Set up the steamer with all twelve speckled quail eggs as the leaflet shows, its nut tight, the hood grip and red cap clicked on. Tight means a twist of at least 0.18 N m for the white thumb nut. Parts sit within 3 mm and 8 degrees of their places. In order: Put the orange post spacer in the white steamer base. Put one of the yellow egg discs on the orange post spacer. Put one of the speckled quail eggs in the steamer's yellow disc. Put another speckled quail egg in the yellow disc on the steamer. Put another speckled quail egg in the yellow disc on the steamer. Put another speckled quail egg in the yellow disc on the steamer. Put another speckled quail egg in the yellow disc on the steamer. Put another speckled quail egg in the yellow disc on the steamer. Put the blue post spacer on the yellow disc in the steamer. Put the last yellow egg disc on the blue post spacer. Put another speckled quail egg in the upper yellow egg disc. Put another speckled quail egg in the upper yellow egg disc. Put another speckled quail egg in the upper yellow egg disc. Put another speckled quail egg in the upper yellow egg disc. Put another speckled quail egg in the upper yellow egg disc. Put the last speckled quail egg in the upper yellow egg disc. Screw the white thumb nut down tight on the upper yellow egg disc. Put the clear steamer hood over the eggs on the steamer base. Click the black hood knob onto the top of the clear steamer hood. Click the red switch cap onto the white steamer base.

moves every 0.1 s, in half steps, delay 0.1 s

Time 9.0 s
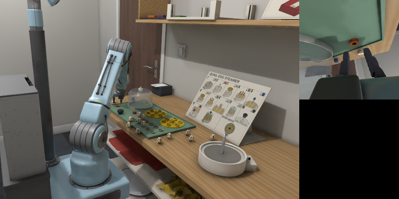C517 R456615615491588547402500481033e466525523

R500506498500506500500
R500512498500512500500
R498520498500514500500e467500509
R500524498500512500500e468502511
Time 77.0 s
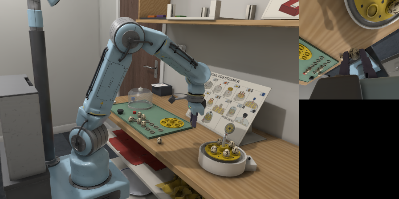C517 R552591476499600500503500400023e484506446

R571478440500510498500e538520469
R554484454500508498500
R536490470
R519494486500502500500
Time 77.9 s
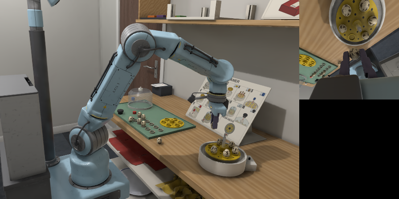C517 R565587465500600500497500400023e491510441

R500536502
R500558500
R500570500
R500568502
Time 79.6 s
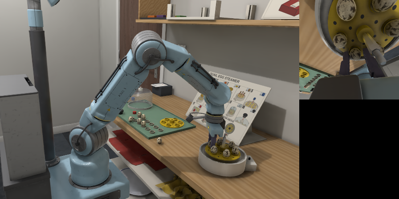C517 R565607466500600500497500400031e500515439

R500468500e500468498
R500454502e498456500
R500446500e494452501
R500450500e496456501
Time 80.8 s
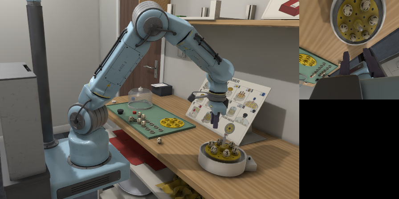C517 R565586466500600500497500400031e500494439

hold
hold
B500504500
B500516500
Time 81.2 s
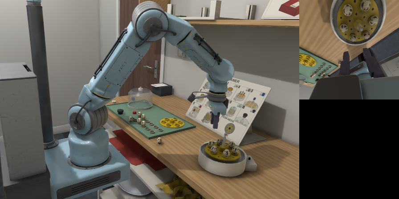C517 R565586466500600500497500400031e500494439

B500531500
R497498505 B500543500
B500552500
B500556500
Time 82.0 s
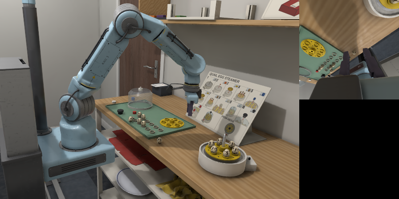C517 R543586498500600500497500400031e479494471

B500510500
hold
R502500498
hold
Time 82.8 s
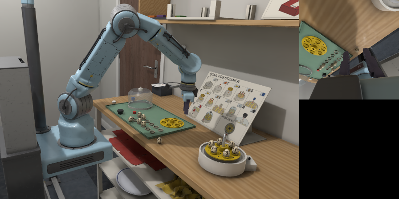C517 R542585501500600500497500400031e477493474

R481472543500506500500
R469484574500512500500
R463494594500514500500
R459502597500514500500
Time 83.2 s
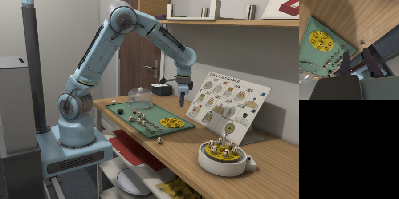C517 R538580512500600500492500400031e474491478

R458506599500514500500e501498543
R458504601500514500500e503500542
R458504599500514500500e506502546
R458506601500514500500
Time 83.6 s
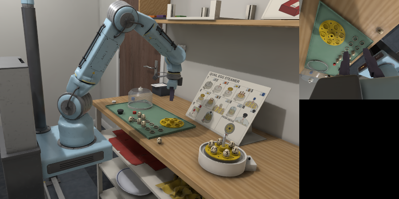C517 R529581534500600500481500402031e474490488

R459506597500514502500
R459504597500514502500
R459504597500514500500
R458504599502512500500
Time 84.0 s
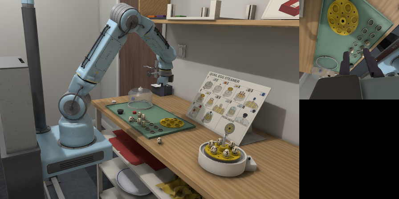C517 R520582555500600499470499405031e475491500

R460506599502512500500e511516553
R458506601500514500500e512520557
R458506599500514500500
R458504599500514500500
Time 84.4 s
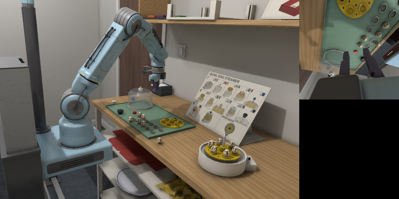C517 R511584577500600500461500408031e477494512

R459504597500514500500
R460506599500514500500
R458506601502514500500
R458506599502514500500e499536570
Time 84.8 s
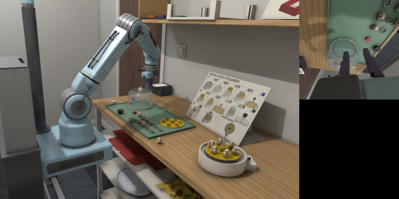C517 R502585599500600500451500413031e477500527

R458506599500514500500
R460506599500514500500
R460504599500514500500
R459504597502514500500
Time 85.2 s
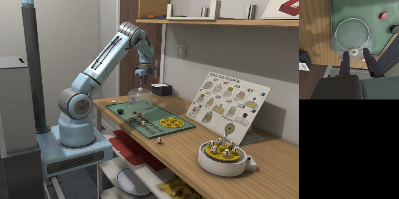C517 R494586621500600499442500419031e475508544

R460508599502514500500
R459512597500514500500
R461524594500514500500e470578580
R462538590500516500500e468590579
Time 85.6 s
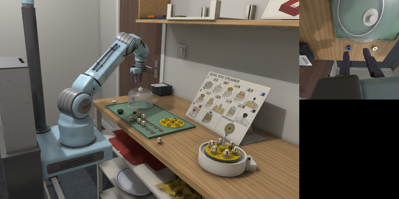C517 R484588645500600500432499426031e467525566

R470560578502514500500
R475578565502508500500
R484590542
R491590524
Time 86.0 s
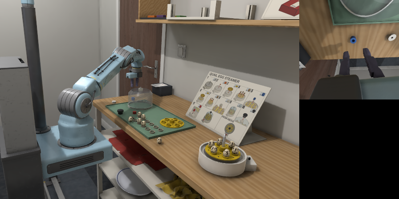C517 R478604659500600500427500431031e461545579

R496572511
R499546504
R500522500
hold
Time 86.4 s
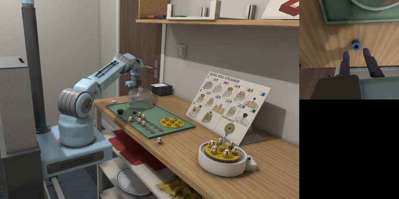C517 R478615660500600500427500431031e461550581

hold
hold
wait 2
R500502500500492500500
R498506500500480500500
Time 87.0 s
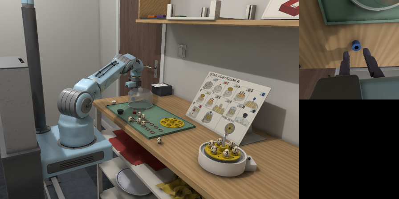C517 R478615660500600500428500431031e461550581

R494510499500466500500
R492514500500458500500
R492518500500462500500
R494522499500468500500
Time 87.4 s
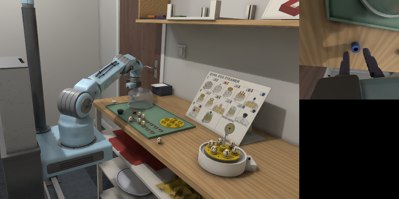C517 R477617660500600500445500417031e462551581

R496524499500482500500
R500522500500494500494
R500516498
R497506495500500500486e509494492
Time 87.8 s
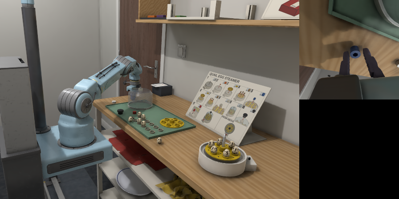C517 R476622660500600500458500409031e462553582

R497500495e509494494
R500498498
hold
R500500500500500500495
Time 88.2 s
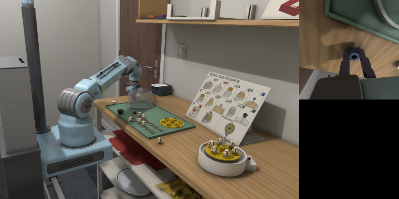C517 R475623659500600500458500409022e463552581

R500500500
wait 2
R500482500
R500458500
R502432498
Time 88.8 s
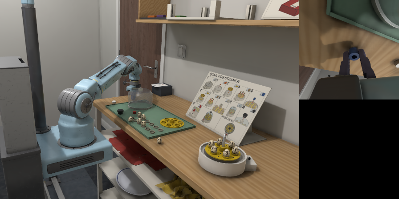C517 R475620659500600500458500409021e463551581

R503414493
R507400484
R513398473
R522404459
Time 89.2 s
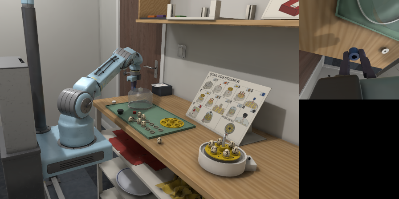C517 R477598656500600500458500409021e462538576

R528414447e524426448
R533428434500496500500e531424436
R541442422500494500500
R543458413500492500500
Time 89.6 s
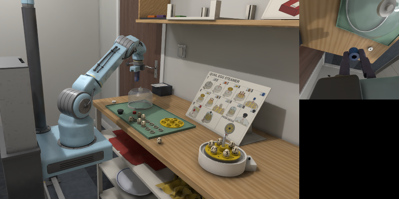C517 R484582641500600501460501408021e468521562

R546472410498492500500
R547486406498494500500
R549496406500494500500e528452422
R549502404500494500500e526458421
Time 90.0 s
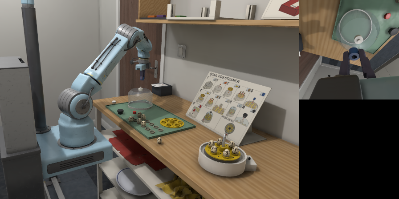C517 R493579624500600500465500406021e472511549

R551504403500494500500e521464426
R547504406498494500500e514468430
R549504406498496500500e510470432
R549504404500496500500e508472433
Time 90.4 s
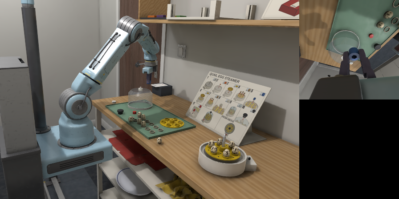C517 R503579603500600500469500405021e476502533

R549504404500494500500e506476433
R549504404500494500500e505480436
R549504406498494500500e503482440
R549504406498494500500e502484442
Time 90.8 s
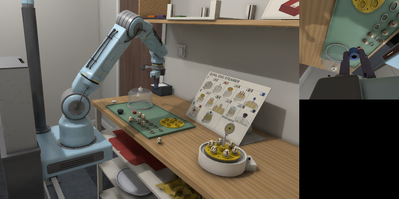C517 R514580582500600501473501404021e478497518

R549504404500494500500e502488444
R549504406500496500500e501490447
R547504406500496500500e503492448
R548506408500494500500e504496450
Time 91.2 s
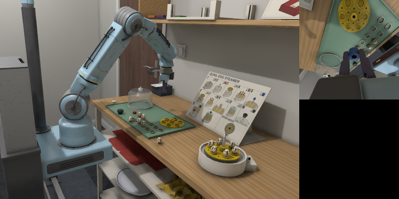C517 R524581561500600500477500403021e478494506

R549504406500494500500e504498452
R549504404500494498500e506500452
R549504406500496498500
R549506404498496500500
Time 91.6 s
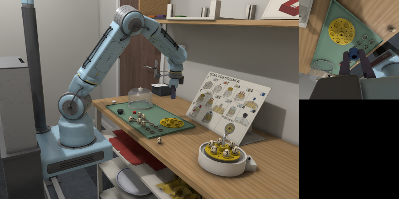C517 R534582540500600500481501402021e479493495

R549504406498494500500
R549504406500494500500
R549506404500494500500
R547506406500496500500e516516452
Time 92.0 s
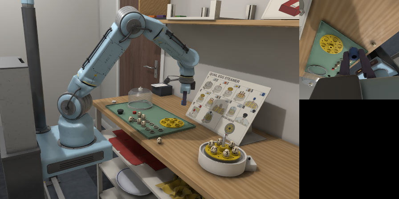C517 R545583519500600500485500401021e481495485

R549504406500496498500
R550504401500494500500
R549504406500494500500
R549506406500494500500
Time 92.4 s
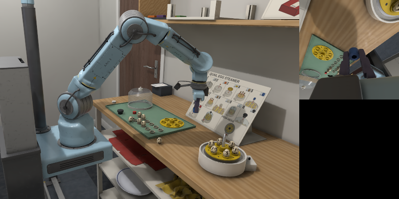C517 R555584498500600500490500401021e485499475

R549506404
R549506404500496498500e523534454
R547504406500494498500e525538454
R546504408500494500500
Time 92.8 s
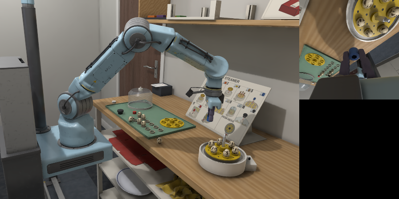C517 R566585477500600500494500400021e490505466

R544506417500496500500
R533504436
R522502459500498498500
R510500479
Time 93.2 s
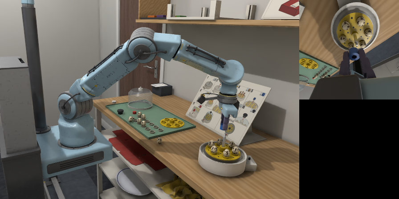C517 R574586460500600500497500400021e495514458

R503502493
hold
R500500502
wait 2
R500510500
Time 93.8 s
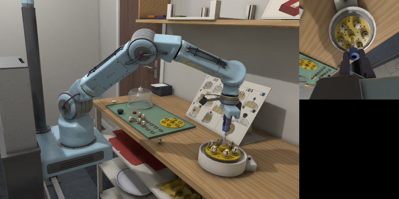C517 R574586459500600500497500400021e496514458

R500520498
R500526498500500502500
R500524500
R500524502
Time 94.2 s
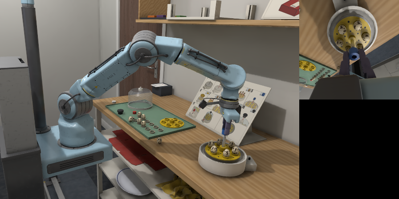C517 R574590459500600500497500400021e497516458

R498520500
R500512500
hold
hold
